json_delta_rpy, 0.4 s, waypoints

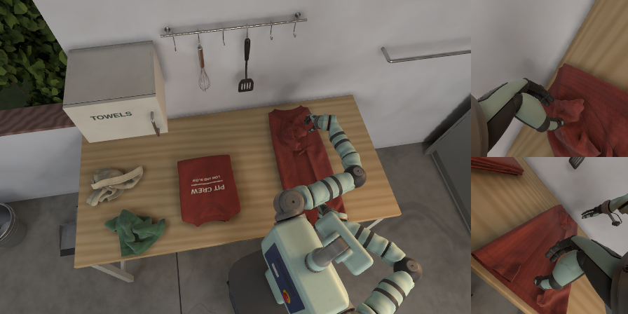R 254 211 902, 0 0 -100, 23 97 0, 40, tips 12 13 105, 18 66 105, 3 66 105. L 426 624 928, -25 6 -97, -23 -97 0, 34, tips 12 -16 105, 17 -62 105, 3 -63 105. Base. Camera -269 -76 2335, 18 43 -89, 92 -38 0

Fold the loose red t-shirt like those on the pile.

{"right": {"position": {"x": -0.6, "y": -0.4, "z": -0.1}, "grip": 0.49, "thumb": {"thumb_x": 0.1, "thumb_y": -0.3, "thumb_z": 0.0}, "index": {"index_x": 0.0, "index_y": 0.2, "index_z": 0.0}, "middle": {"middle_x": 0.1, "middle_y": 0.2, "middle_z": 0.0}}, "left": {"position": {"x": 3.8, "y": 9.2, "z": -25.0}, "rotation": {"roll": -1.7, "pitch": -5.4, "yaw": -3.7}, "grip": 0.49, "thumb": {"thumb_x": 0.4, "thumb_y": 4.2, "thumb_z": 0.0}, "index": {"index_x": 0.0, "index_y": -4.4, "index_z": 0.0}, "middle": {"middle_x": 0.0, "middle_y": -2.5, "middle_z": 0.0}}, "base": {"forward": 0.2, "left": 0.0, "turn_left": 0.0}}
